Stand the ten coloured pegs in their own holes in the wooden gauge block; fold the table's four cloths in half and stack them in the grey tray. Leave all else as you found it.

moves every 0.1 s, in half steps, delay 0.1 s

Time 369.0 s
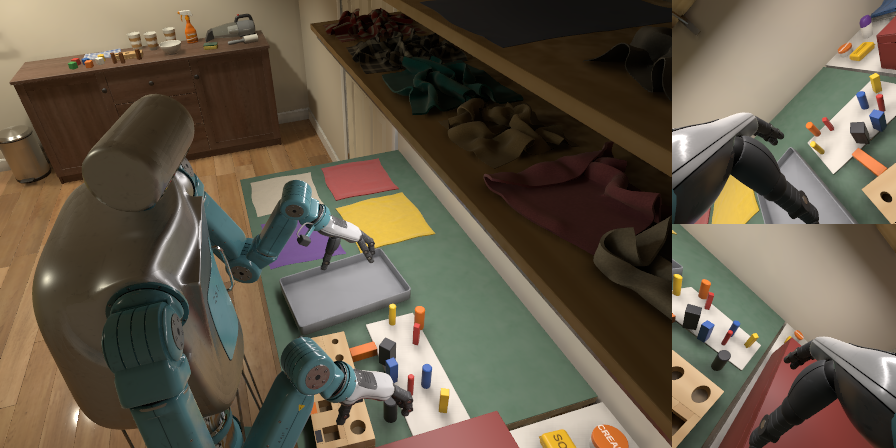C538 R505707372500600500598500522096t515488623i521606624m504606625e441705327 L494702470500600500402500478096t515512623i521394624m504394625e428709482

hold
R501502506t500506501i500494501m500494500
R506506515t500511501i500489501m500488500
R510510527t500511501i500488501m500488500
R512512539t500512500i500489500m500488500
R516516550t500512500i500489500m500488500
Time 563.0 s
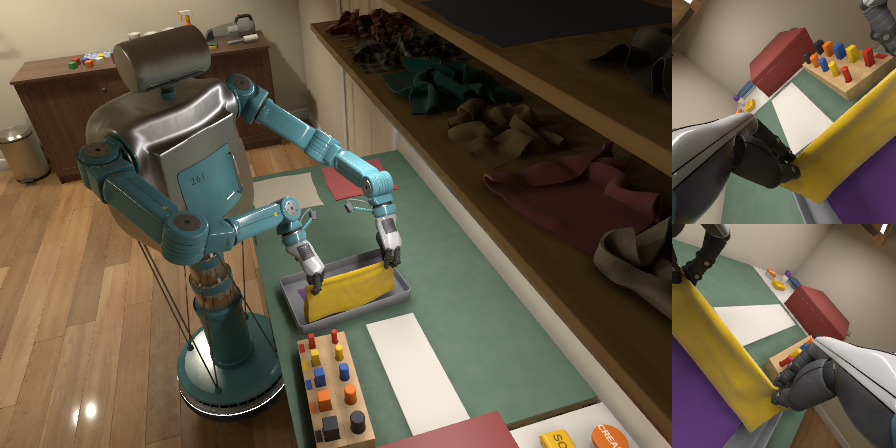C538 R471730478500600500554500416000t511536625i521550625m505552626e408662449 L521730499500600500464500593000t517465625i522450626m504452625e476682582

R490512524 L490512524500502500500
R490516524 L490514524
R490518524 L490516524
R490518524499500498500 L490518524
R490518524 L492518523
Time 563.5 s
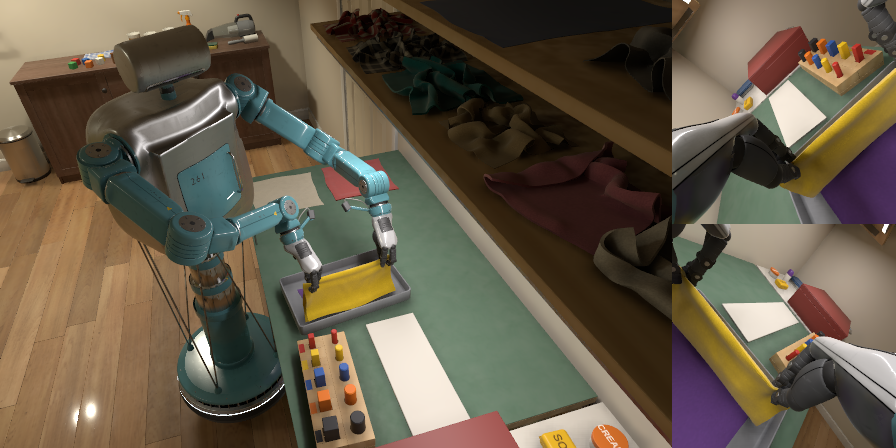C538 R469734483500600500554500416000t511536625i521550625m505552626e409665452 L519733504500600500465500594000t517465625i522450626m504452625e475685589

R490518524 L492520523
R491520521 L492520523
R490522519 L491522521
R491522521 L493520520
R491520521e506508515 L491522521
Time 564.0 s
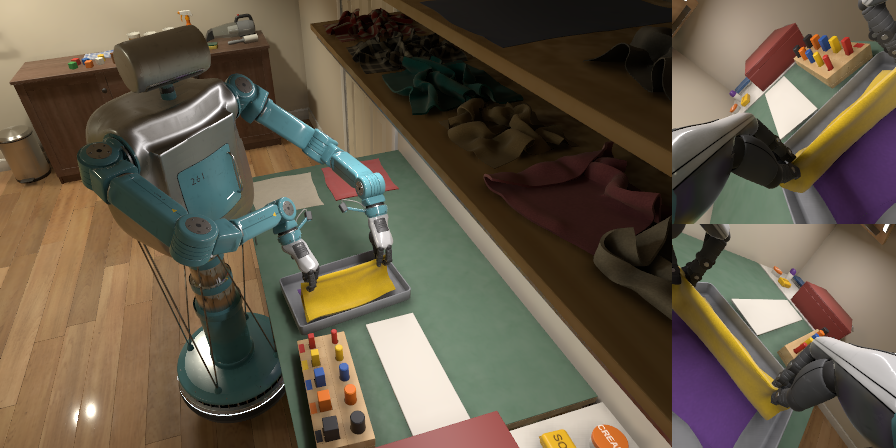C538 R467739489501600500554499416000t511536625i521550625m505552626e410669456 L516738510500600500465500594000t517465625i522450626m504452625e473688595

R491520521 L491520521
R492522518 L493522520
R492524518 L494522519
R492522518 L492524518
R492522518 L493522517
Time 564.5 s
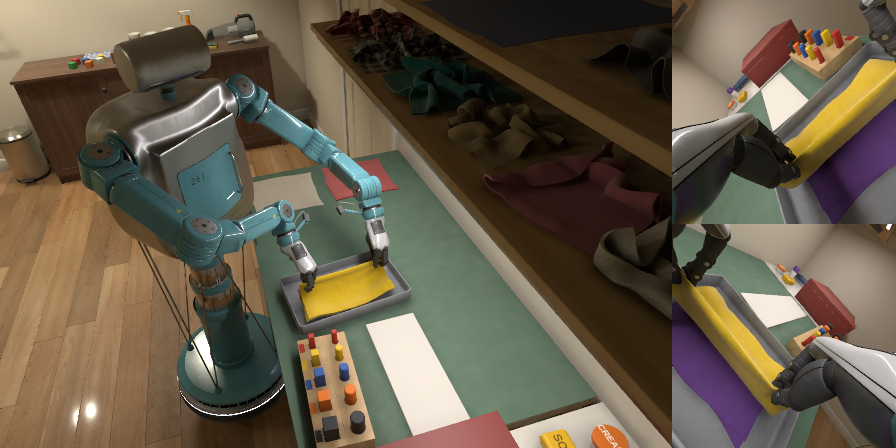C538 R464744494501600500554499416000t511536625i521550625m505552626e411672460 L514744515500600500465500594000t517465625i522450626m504452625e471690600

R494518515 L495520516
R496514509 L497514511
R496508505 L498508505
hold
hold
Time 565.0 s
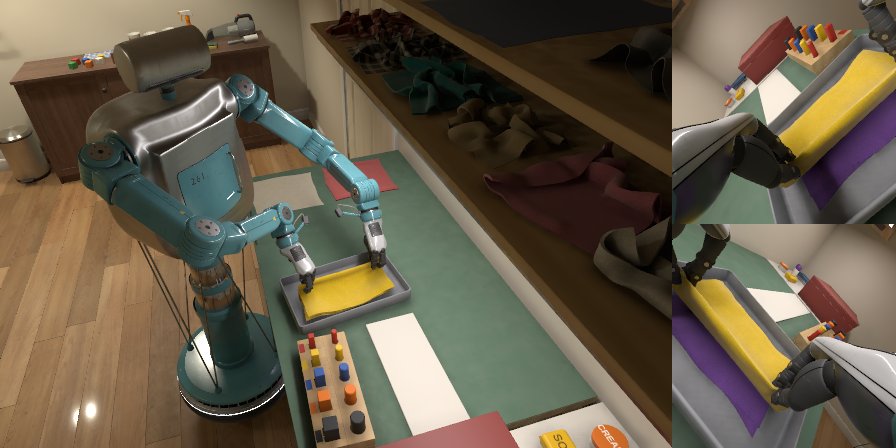C538 R463749498501600500554499416000t511536625i521550625m505552626e410675463 L513748519500600500465500594000t517465625i522450626m504452625e470692603

R500500500
hold
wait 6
R499504503 L499502503
R497508506 L498506505
R496512509501500502500 L496512509
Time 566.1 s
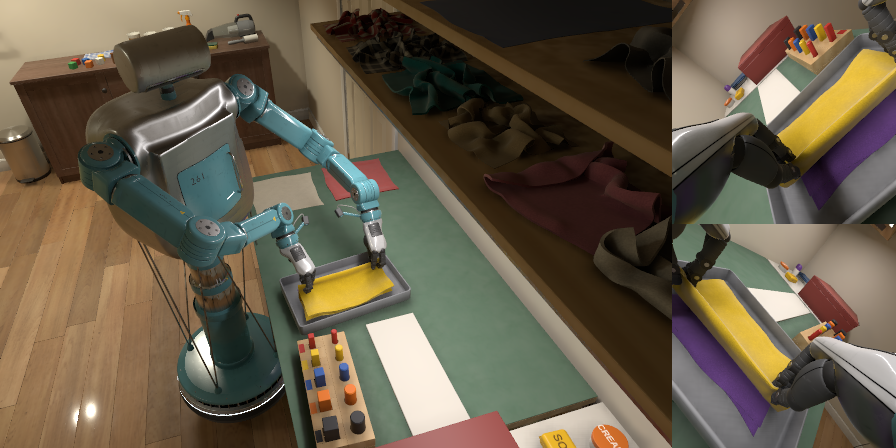C538 R463749498500600500554500416000t511536625i521550625m505552626e410675463 L513749519500600500465500594000t517465625i522450626m504452625e469692603

R494514510 L495514512
R494518510 L495516512
R494518510 L495516512
R497514506 L496516509
R498510505 L498510505
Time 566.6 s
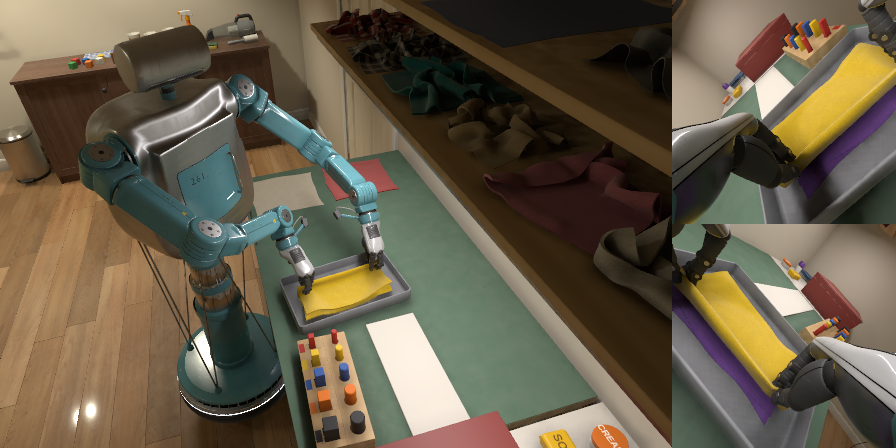C538 R462753501500600500554500416000t511536625i521550625m505552626e410678465 L511753522500600500465500594000t517465625i522450626m504452625e468693605

hold
R498502501 L500502500
hold
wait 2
Rt506528489i499485493m499493496 Lt501473489i497516492m500504497
Rt505512495i500499498m499503498 Lt500487495i499502498m500494500
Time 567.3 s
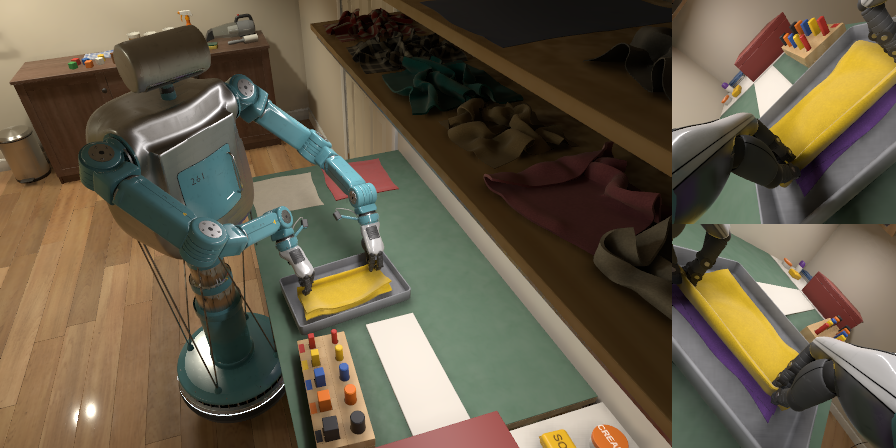C538 R461754501500600500554500416000t511536625i520550625m505552626e410679466 L511754522500600500465500594000t517465625i522450626m504452625e468694605

Rt504494499i501514501m499515500 Lt499505499i499487501m500482501
Rt504487500i501518501m500515500 Lt498512499i499483500m500486500
Rt503484500i501519499m500514500 Lt498515500i499481499m500484500
Rt501491500i500510499m500506500 Lt499509500i499490499m500492500
Rt500497500i500503499 Li500497499
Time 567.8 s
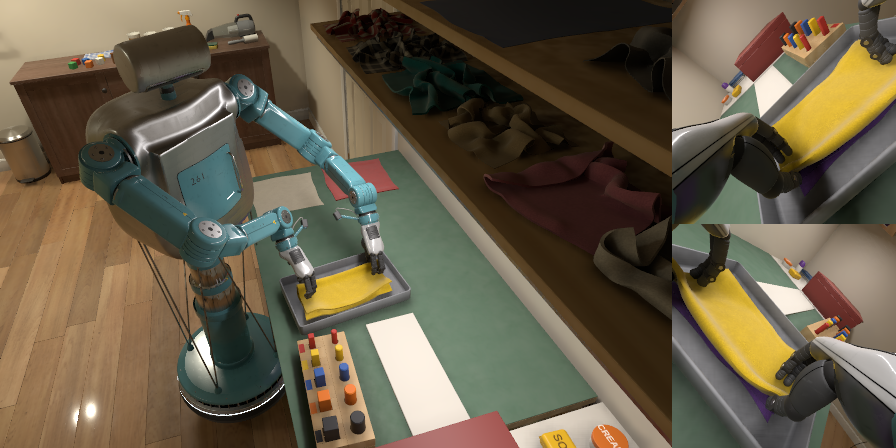C538 R461754501500600500554500416031t515524624i521570625m504570625e410679466 L511754522500600500465500594030t515476624i521430625m504431625e468694605

Ri500499500 Li500501500
hold
Lt500499500
Lt500497500i500501500
Lt501493499i500503499m500502499
Lt501492499i500505499
Lt500495499i500503499m500502500
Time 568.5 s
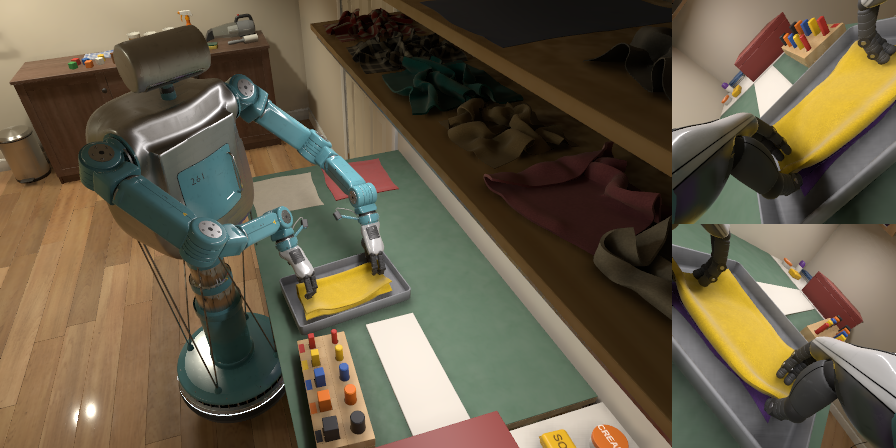C538 R461754501500600500554500416033t515523624i521570625m504571625e410679466 L511754522500600500465500594029t515474624i521431625m504430625e468694605

Lt499505501i500497501m500499501
Li500496501
hold
hold
R501494502t500499500i500502500m500502500 L501492502t500502500i500499500m500498500
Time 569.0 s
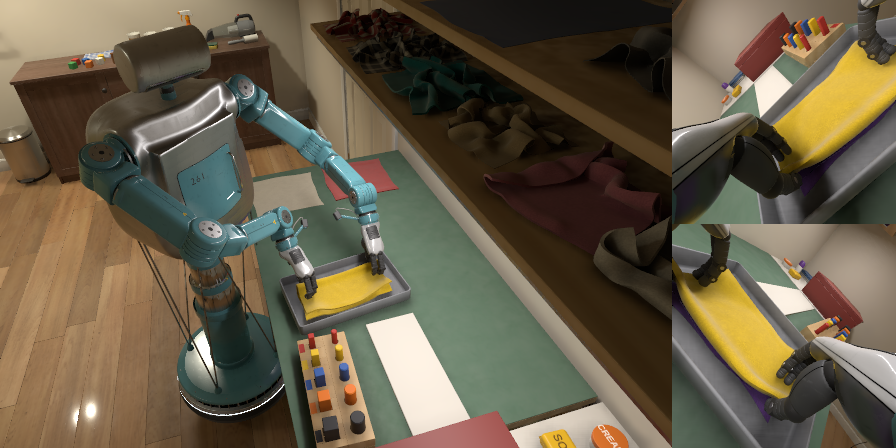C538 R461754501500600500554500416033t515523624i521570625m504571625e410679466 L511754522500600500465500594031t515476624i521430625m504430625e468694605

R499484503t500493500i500508500m500507500e506488499 L501484502t500507500i500493500m500493500
R499474503t500492500i500509500m500508500e506482494 L499474503t500509500i500491500m500491500
R499466503i500506500e507482492 L499466503
R499456503e506480490 L499458503500498500500
R499450503e508476489 L501450502
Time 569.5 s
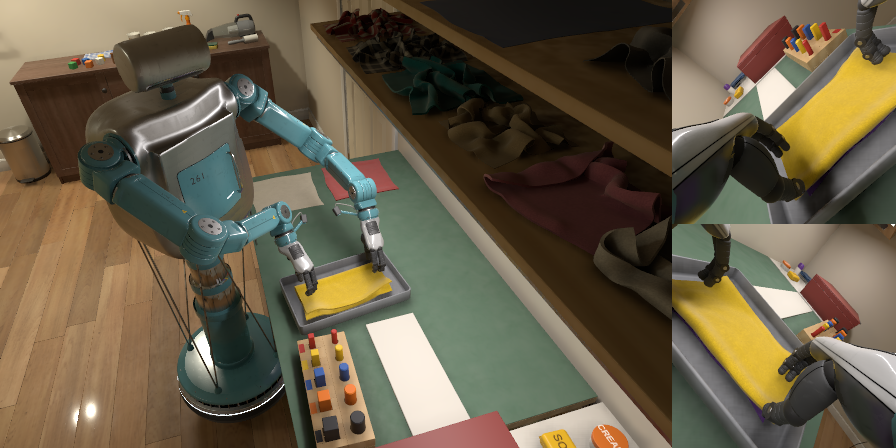C538 R461749502500600500554500416048t515516624i521579625m504578625e411676465 L511749523500600500465500594047t515484624i521422625m504422625e468692607

R500446500t500499500 L500446500
R499446498 L500446500
R502446499 L500446500
R502448499 L500446500
R502454499 L500452500
